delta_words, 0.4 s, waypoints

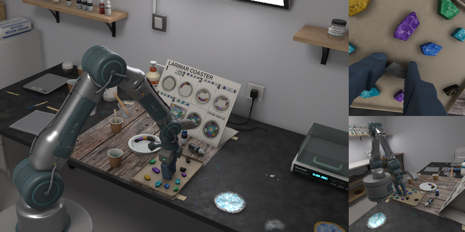R 43 1013 1373, 9 97 22, 38 -23 90, 32. Base. Camera 1034, 3 49 87, 100 -5 0

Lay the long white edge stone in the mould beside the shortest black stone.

R left 2 up 17 away 2 ccw 3 close 4 B500500500
